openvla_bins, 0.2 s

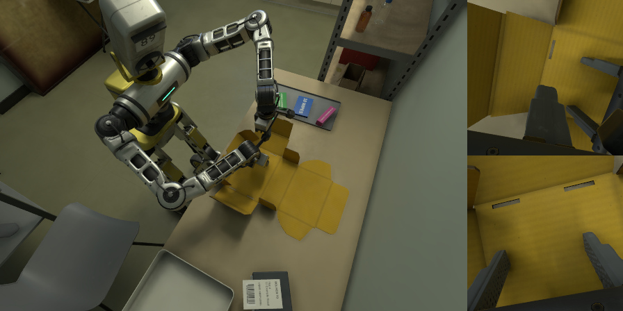R 101 16 1020, 25 15 96, 87 40 -29, 79. L 138 -84 959, 15 55 82, -48 77 -42, 0. Base. Camera 908, -5 -51 -86

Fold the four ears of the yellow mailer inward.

128 128 128 128 128 128 183 163 143 118 118 140 121 0 128 128 128
